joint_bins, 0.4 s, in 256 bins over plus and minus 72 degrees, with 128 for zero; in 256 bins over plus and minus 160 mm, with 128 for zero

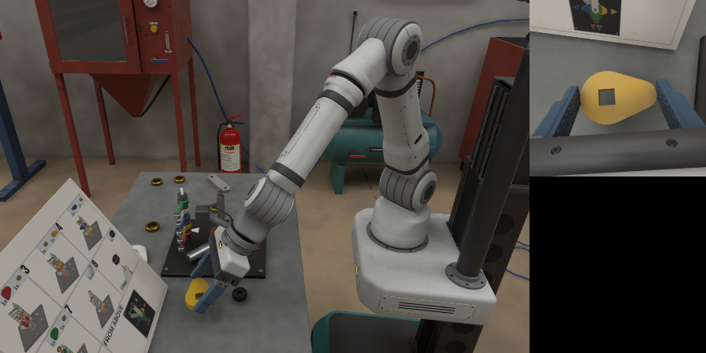R joints -47 21 113 -53 20 74, 504 389 883, 56 20 -81, 34 -94 1, 76. Torso joints 366. Camera 314 931 1434, 11 -87 -48, -99 -13 1

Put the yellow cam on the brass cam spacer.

136 110 129 155 140 98 173 128
